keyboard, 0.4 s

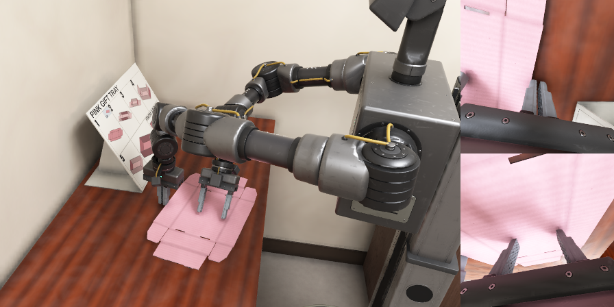R -9 813 941, -18 83 -52, 94 0 -33, 66. L -159 812 983, -4 100 1, -94 -4 33, 5. Base. Camera 830, 3 54 84, 100 -6 0

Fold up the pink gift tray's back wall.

L> a7 r2 w3 z3
